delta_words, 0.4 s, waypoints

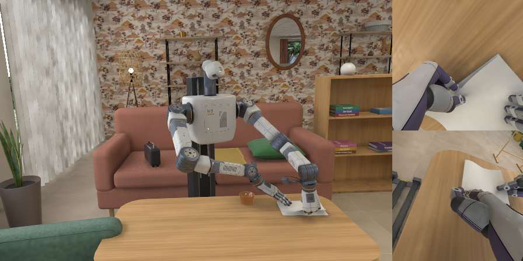R 363 676 1428, 6 97 24, 97 0 -26, 36, tips 53 88 74, 24 130 111, 4 149 107, -16 139 103, -39 123 85. L 495 659 1289, 17 71 68, 2 -69 72, 0, tips 14 -39 125, 16 -52 126, 6 -45 62, -10 -43 56, -22 -42 51. Base. Camera 676, -1 19 98, 100 3 0

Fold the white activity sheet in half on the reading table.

R down 6 tipaway 0 close 1t500500500i499500500m500500500r498499502l500500500 L right 0t502485495i503513495m500500501r500500500l500500500 B500500500
